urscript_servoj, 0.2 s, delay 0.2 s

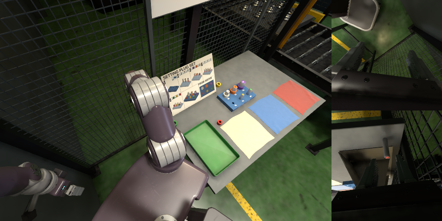R joints 32 44 64 36 -54 39 118, 397 -536 107, -15 -51 -85, 96 -28 0, 40. L joints -19 17 16 128 -1 18 -55, 331 96 261, 1 0 -100, 96 27 1, 94. Torso joints 894. Base. Head -57 57. Camera -20 -60 906, 29 -45 -84, -84 -54 0
servoj([0.5647, 0.7708, 1.1219, 0.6298, -0.9427, 0.6799, 2.0664]) # right
rq_move(145) # right
servoj([-0.3301, 0.3039, 0.2850, 2.2318, -0.0092, 0.3117, -0.9637]) # left
rq_move(0) # left
set_torso([0.894])
set_base([0.000, 0.000, 0.0000])
set_head([-1.0006, 1.0003])

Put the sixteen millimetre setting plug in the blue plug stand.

servoj([0.5897, 0.8441, 1.0932, 0.5889, -0.9563, 0.6658, 2.0580]) # right
servoj([-0.3311, 0.3043, 0.2846, 2.2310, -0.0099, 0.3126, -0.9623]) # left
